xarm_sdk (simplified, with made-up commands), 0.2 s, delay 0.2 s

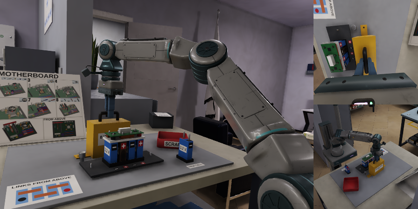R 655 128 154, 0 0 -100, 100 9 0, 11. Base. Camera -85 383 289, 85 -52 -12, -52 -85 6
arm.set_servo_cartesian([654.9, 127.9, 153.5, -179.9, 0.2, 95.2])
arm.set_gripper_position(87)
base.move(0.0, 0.0, 0.0)

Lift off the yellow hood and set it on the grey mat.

arm.set_servo_cartesian([654.8, 128.0, 152.9, -179.8, 0.2, 95.2])
arm.set_gripper_position(203)
